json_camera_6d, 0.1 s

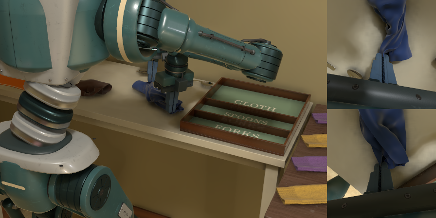R 22 -4 1507, -10 86 50, 82 -21 53, 2. L -41 -104 1677, -8 94 34, -99 -3 -14, 2. Base. Camera 719, 1 -89 -46
{"right": {"position": [0.022, -0.004, 1.507], "rotation": [-0.557, -0.468, 0.686, 0.824, -0.209, 0.527], "gripper": 0.002}, "left": {"position": [-0.041, -0.104, 1.677], "rotation": [0.119, 0.347, -0.930, -0.990, -0.032, -0.139], "gripper": 0.002}, "base": [0.000, 0.000, 0.000]}

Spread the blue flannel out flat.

{"right": {"position": [0.025, -0.005, 1.508], "rotation": [-0.572, -0.464, 0.677, 0.814, -0.216, 0.540], "gripper": 0.003}, "left": {"position": [-0.041, -0.104, 1.677], "rotation": [0.119, 0.347, -0.930, -0.990, -0.032, -0.138], "gripper": 0.003}, "base": [0.000, 0.000, 0.000]}
